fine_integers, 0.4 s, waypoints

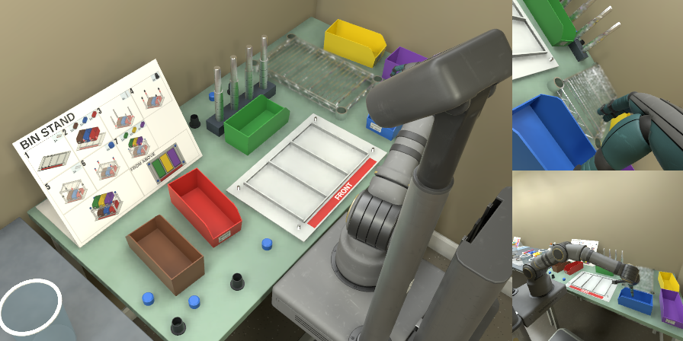R 283 -535 140, 16 -17 -97, 98 11 14, 81, tips 13 -10 103, 18 89 104, 3 90 105. Base. Camera -201 671 1146, 44 -51 -74, -75 -66 1
28276,-53542,14009,19575,21507,-268,8060,1267,-1038,10329,1782,8901,10427,340,8964,10527,0,0,0

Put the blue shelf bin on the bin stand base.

25874,-55542,11051,19594,20631,73,8060,1258,-1031,10331,1785,8896,10429,337,8961,10529,8,2,2
